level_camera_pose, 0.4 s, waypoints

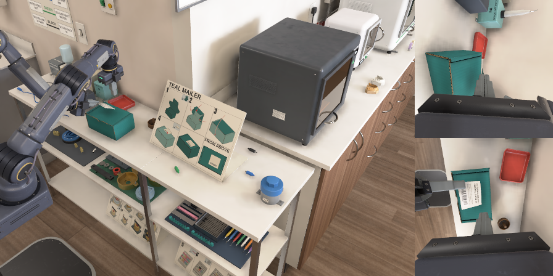R -433 880 1467, -3 100 7, 57 -4 82, 0. L -527 935 1465, 50 47 73, 28 -88 37, 0. Base. Camera 1937, 0 62 79, 100 1 0
R392720617497600507557496582000 L368734616550547573528412537000 B500500500

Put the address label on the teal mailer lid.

L376736610550547572527412539000
